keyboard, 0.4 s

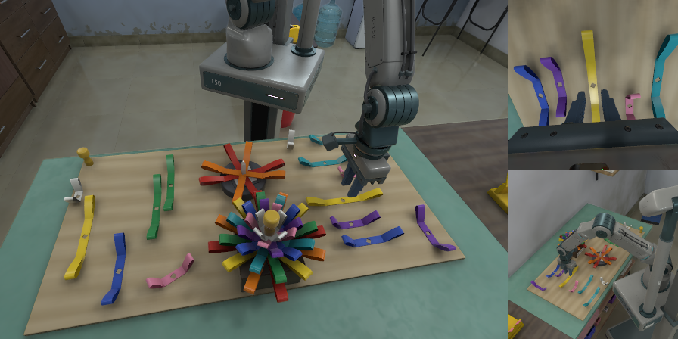R 244 481 394, 0 100 0, -17 0 99, 25. Base. Camera 545, 3 74 68, 100 -4 0

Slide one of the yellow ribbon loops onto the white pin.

> a1 f15
